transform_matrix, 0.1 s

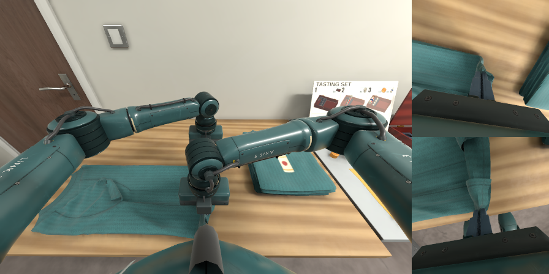R 296 4 111, 0 -1 -100, 0 -100 1, 4. L 504 2 112, 0 0 -100, 0 -100 0, 2. Base. Head 0 40. Camera 114 0 525, 77 0 -64, 0 -100 0
right matrix: 1.000 0.001 -0.004 0.296 0.001 -1.000 -0.005 0.004 -0.004 0.005 -1.000 0.111; gripper: 0.004
left matrix: 1.000 0.002 -0.002 0.504 0.002 -1.000 0.004 0.002 -0.002 -0.004 -1.000 0.112; gripper: 0.002
base: 0.000 0.000 0.000
head: 0.002 0.699

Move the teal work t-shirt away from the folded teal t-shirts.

right matrix: 1.000 0.001 -0.003 0.296 0.001 -1.000 -0.006 0.018 -0.003 0.006 -1.000 0.126; gripper: 0.003
left matrix: 1.000 0.002 -0.005 0.504 0.002 -1.000 0.005 0.017 -0.005 -0.005 -1.000 0.127
